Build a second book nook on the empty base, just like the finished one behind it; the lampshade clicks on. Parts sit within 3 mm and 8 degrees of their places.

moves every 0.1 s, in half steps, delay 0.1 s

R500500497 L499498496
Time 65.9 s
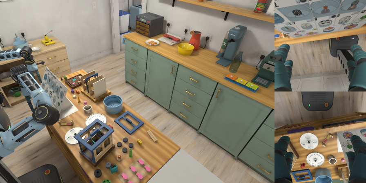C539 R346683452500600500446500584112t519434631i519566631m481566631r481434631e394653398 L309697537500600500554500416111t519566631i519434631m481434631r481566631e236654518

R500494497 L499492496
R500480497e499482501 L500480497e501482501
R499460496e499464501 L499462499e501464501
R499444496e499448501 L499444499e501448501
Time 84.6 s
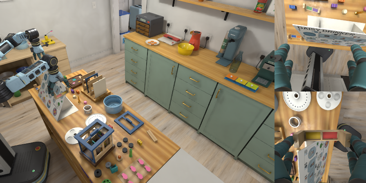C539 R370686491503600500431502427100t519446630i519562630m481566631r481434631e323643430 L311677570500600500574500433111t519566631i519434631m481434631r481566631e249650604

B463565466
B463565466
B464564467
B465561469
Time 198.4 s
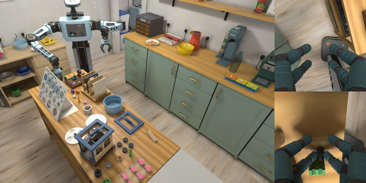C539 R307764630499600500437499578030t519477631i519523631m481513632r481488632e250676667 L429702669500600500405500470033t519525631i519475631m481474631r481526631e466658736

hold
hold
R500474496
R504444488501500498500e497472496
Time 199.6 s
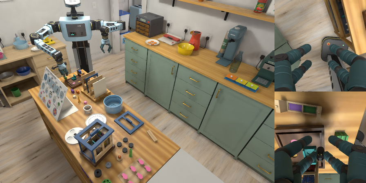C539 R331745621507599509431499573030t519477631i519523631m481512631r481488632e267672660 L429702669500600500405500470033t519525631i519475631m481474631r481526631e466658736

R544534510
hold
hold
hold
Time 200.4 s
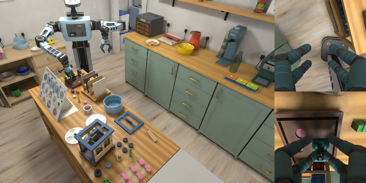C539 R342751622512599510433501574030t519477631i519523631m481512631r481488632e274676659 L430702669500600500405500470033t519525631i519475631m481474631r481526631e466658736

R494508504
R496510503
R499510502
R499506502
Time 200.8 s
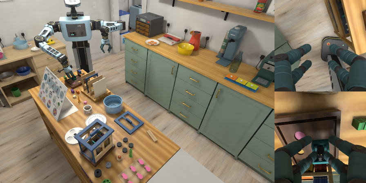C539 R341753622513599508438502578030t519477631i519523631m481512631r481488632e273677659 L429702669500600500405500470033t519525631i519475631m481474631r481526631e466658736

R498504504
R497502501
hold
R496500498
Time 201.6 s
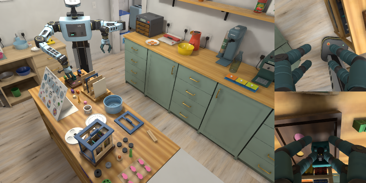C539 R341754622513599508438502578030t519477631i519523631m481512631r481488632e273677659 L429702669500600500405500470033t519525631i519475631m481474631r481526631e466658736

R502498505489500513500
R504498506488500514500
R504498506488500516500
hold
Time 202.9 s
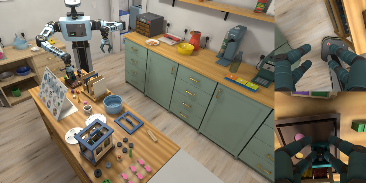C539 R342754622501600498437502578030t519477631i519523631m481514632r481487632e277675658 L430702669500600500405500470033t519525631i519475631m481474631r481526631e466658736

R497496501m500503500r500497500
R497488501
R497476501m500507499r500494499
R498456504r500492499
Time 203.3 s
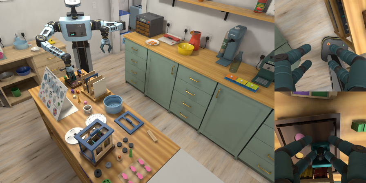C539 R342753622501600498437502578029t519477631i519523631m481517632r481484632e277675658 L430702669500600500405500470033t519525631i519475631m481474631r481526631e466658736

R499444502t500499500r500494499
R499452502i500501500m500503500
hold
hold
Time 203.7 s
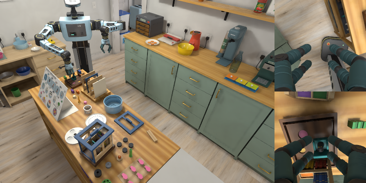C539 R342746622501600498437502578029t519477631i519523631m481522631r481477631e275671658 L429702669500600500405500470033t519525631i519475631m481474631r481526631e466658736

hold
hold
R497484501t500498500i500502500m500502500r500498500 L507482508500496500500
R497466501e496480500 L518464518500494500500
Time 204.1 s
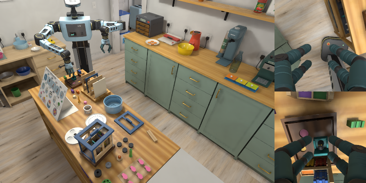C539 R342744622501600498437502578031t519476631i519524631m481523631r481477631e275671658 L430701669500600500405500469033t519525631i519475631m481474631r481526631e466658736

R497444501e494468499 L535438528500488500500
R496432503 L548418539501482498500
R498436504 L554404544501476498500
R499448502 L553400546501472498500
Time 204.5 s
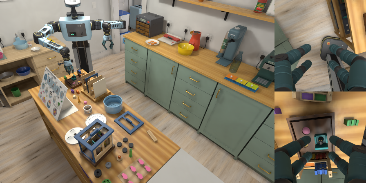C539 R342736622502600498437502578034t519475631i519525631m481525631r481475631e274667658 L436692674500600500407500463033t519525631i519475631m481474631r481526631e467657740

R499468502 L549406544501472498500
R497484501 L544416542501476498500e499478524
R497494501 L536434536503482499500e498476521
L527450527e497470521
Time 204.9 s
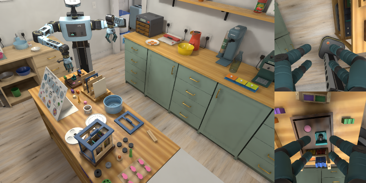C539 R342731622501600498437502578034t519475631i519525631m481525631r481475631e273664658 L444677680500600499414500449033t519525631i519475631m481474631r481526631e467655746

L514470518500494500500e496478512
hold
hold
hold
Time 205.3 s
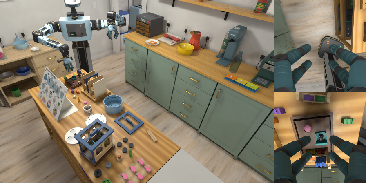C539 R342731622501600498437502578034t519475631i519525631m481525631r481475631e273664658 L447672683500600500416500446033t519525631i519475631m481474631r481526631e467651749

hold
hold
B500507502
B500519507
L503500504500500500500 B500533511
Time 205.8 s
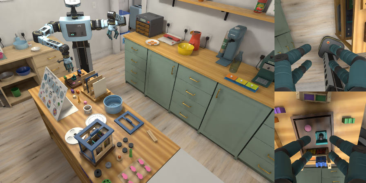C539 R343731623502600499437502578034t519475631i519525631m481525631r481475631e274664658 L448671684501600500416500446033t519525631i519475631m481474631r481526631e468651749

B500544515
L515504506 B499552518
B499555519
B499554519
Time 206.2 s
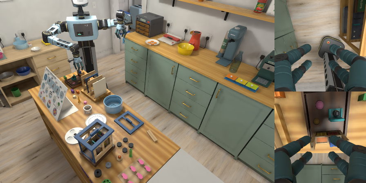C539 R369731628501600499433502575034t519475631i519525631m481525631r481475631e295664659 L471672693500600500419500442033t519525631i519475631m481474631r481526631e484651758

B500550517
B500541515
B500530510
B500516506
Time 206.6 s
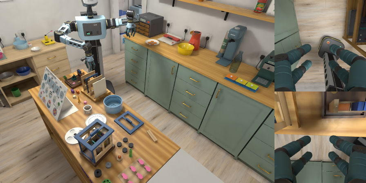C539 R394731634501600498430502571034t519475631i519525631m481525631r481475631e320664662 L493672705500600500422500438033t519525631i519475631m481474631r481526631e504651770

B503508507
B513510519
B525519536
B532527548
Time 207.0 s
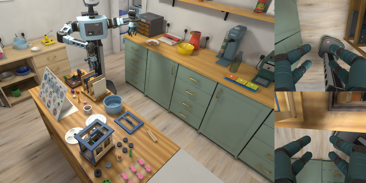C539 R403730633503600498427503569034t519475631i519525631m481525631r481475631e329664660 L498670708501600500424501435033t519525631i519475631m481474631r481526631e510651774

B532527548
B524521536
B512510517
hold
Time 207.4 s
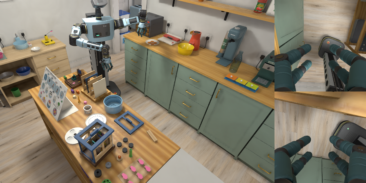C539 R437732629500600499419501559034t519475631i519525631m481525631r481475631e358664647 L524673714499600500433499426033t519525631i519475631m481474631r481526631e522651783

hold
hold
hold
hold
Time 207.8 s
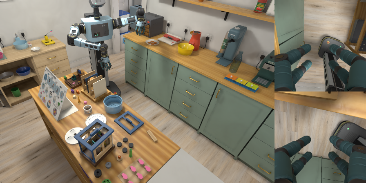C539 R432730630502600499419503559034t519475631i519525631m481525631r481475631e358664646 L518671715501600500432500426033t519525631i519475631m481474631r481526631e522651783

hold
hold
hold
hold
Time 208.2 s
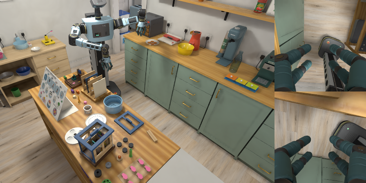C539 R434731630502600499419502559034t519475631i519525631m481525631r481475631e359664646 L520672715500600500432500426033t519525631i519475631m481474631r481526631e522651783

hold
hold
hold
R472492505498512496500
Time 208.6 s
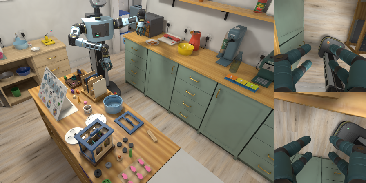C539 R434731629502600499419502559034t519475631i519525631m481525631r481475631e359664646 L520672715500600500432500426033t519525631i519475631m481474631r481526631e522651783

R444486507497526492500
R403478508496546486500
R372474508496562480500
R350476499498574475500
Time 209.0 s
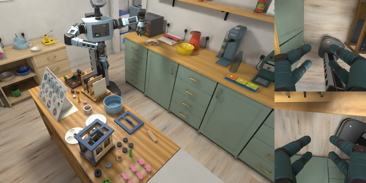C539 R424729630506600496430507571034t519475631i519525631m481525631r481475631e349663646 L520672715500600500432500426033t519525631i519475631m481474631r481526631e522651783

R340480489501582472500
R343492467504582471500
R350506444505580473500
R364524422508572472500
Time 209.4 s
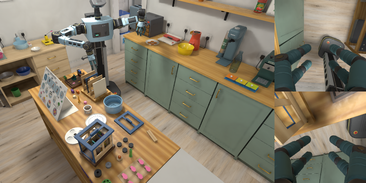C539 R400726627520597490471516594034t519475631i519525631m481525631r481475631e319663654 L520672715500600500432500426033t519525631i519475631m481474631r481526631e522651783

R377536404508566475500
R389548393508560475500
R398554385508558475500
R408560380509558474500
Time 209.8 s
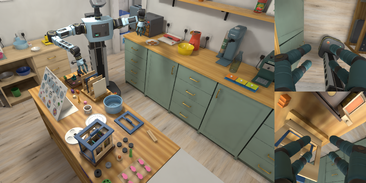C539 R380732611530594486510512599034t519475631i519525631m481525631r481475631e304666665 L520672715500600500432500426033t519525631i519475631m481474631r481526631e522651783

R418562375511560472500e520514480
R441564372515566468500
R466562375516568466500
R494552394516560469500
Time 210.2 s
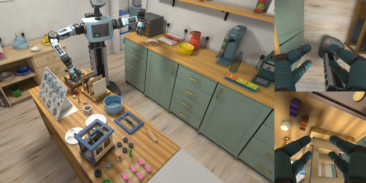C539 R367742590540590481545499589034t519475631i519525631m481525631r481475631e306668663 L520672715500600500432500426033t519525631i519475631m481474631r481526631e522651783

R510538421513548476500
R514522454507530485500
hold
hold
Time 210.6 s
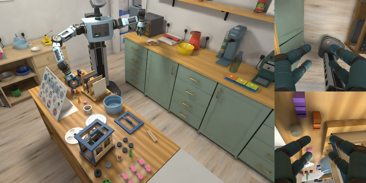C539 R368749577546586477565485575034t519475631i519525631m481525631r481475631e315673657 L520672715500600500432500426033t519525631i519475631m481474631r481526631e522651783

hold
hold
hold
hold
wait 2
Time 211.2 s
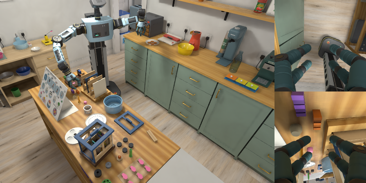C539 R368749577546585476566485574034t519475631i519525631m481525631r481475631e316674656 L520672715500600500432500426033t519525631i519475631m481474631r481526631e522651783

R502498501
hold
hold
R500498503
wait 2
R497518503
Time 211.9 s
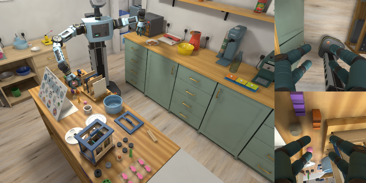C539 R369749577546585476566485574034t519475631i519525631m481525631r481475631e316674656 L520672715500600500432500426033t519525631i519475631m481474631r481526631e522651783

R497538503500502500500
R496554505
R497556503500504500500
R499548504
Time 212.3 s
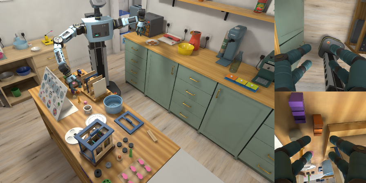C539 R368755577546585476566485573034t519475631i519525631m481525631r481475631e318676656 L520672715500600500432500426033t519525631i519475631m481474631r481526631e522651783

R499538504
R497522503
hold
R499502502
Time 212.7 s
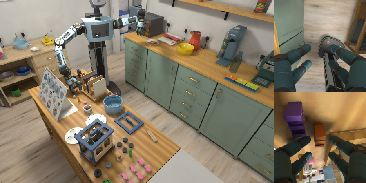C539 R368761577546585476567485573034t519475631i519525631m481525631r481475631e320679655 L520672715500600500432500426033t519525631i519475631m481474631r481526631e522651783

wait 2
Rt500511500i500493501
hold
Ri500492500
Rt500504500i500491499
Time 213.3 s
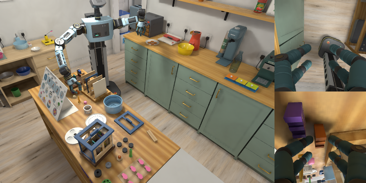C539 R368761577546585476567485573023t519482631i519521632m481525631r481475631e320680655 L520672715500600500432500426033t519525631i519475631m481474631r481526631e522651783

hold
Ri500492499
Rt500503500i500491499
Rt500505500i500491499
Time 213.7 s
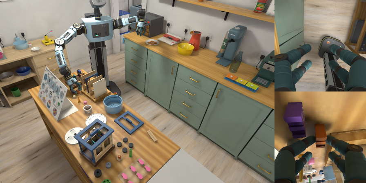C539 R368761577546585476567485573015t519485631i519516632m481525631r481475631e320680655 L520672715500600500432500426033t519525631i519475631m481474631r481526631e522651783

Rt500506499i500490498
Rt500508498i500488496
Rt500508496i500487495
hold
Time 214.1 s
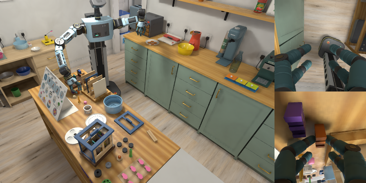C539 R368761577546586476567485573013t519485632i519515633m481525631r481475631e320680655 L520672715500600500432500426033t519525631i519475631m481474631r481526631e522651783

hold
hold
R496478505500498500500 L498500506
R492452509500496500500 L495500509
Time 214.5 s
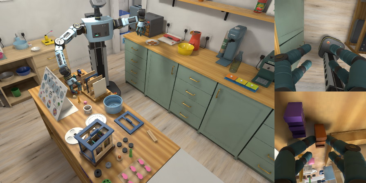C539 R368761577546586476567485573013t519485631i519515633m481525631r481475631e320680655 L520672715500600500432500426033t519525631i519475631m481474631r481526631e522651783

R487422518500492500500
R484402531500486500500 L496498507
R481390550500474500500
R482384566500460500500
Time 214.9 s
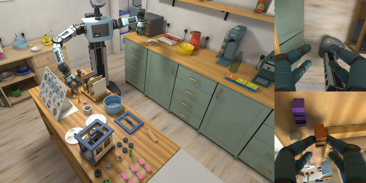C539 R366751579546586477564485575013t519485631i519515633m481525631r481475631e314674658 L519672716500600500432500426033t519525631i519475631m481474631r481526631e522652784

R497382580498446499500
R519382585498434496500
R545384582497424492500
R569386570496422489500
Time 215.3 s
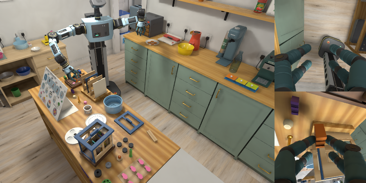C539 R366732591551585489543486589013t519485631i519515633m481525631r481475631e305668664 L519672716500600500432500426033t519525631i519475631m481474631r481526631e522652784

R586396553496430486500
R596408539496442486500e541482462
R587428525496460489500
R568446516498476493500
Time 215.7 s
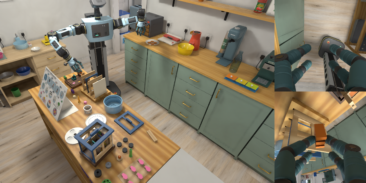C539 R378715601557582508504487599013t519485631i519515633m481525631r481475631e307665662 L519672716500600500432500426033t519525631i519475631m481474631r481526631e522651784

R539470510498488496500
R518484507500494497500
hold
hold
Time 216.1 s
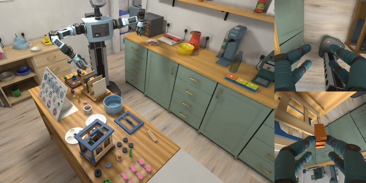C539 R387708603558581514493489599013t519485631i519515633m481525631r481475631e311664659 L519672716500600500432500426033t519525631i519475631m481474631r481526631e522651784

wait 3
L500500503
L502500504
hold
hold
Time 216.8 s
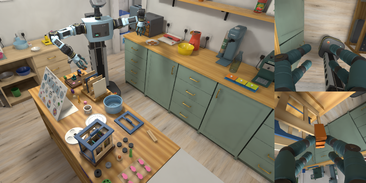C539 R387708603558580514492488599013t519485631i519515633m481525631r481475631e311664659 L520672716500600500432500426033t519525631i519475631m481474631r481526631e522652784

hold
hold
B501501497
B504505489
B508511478
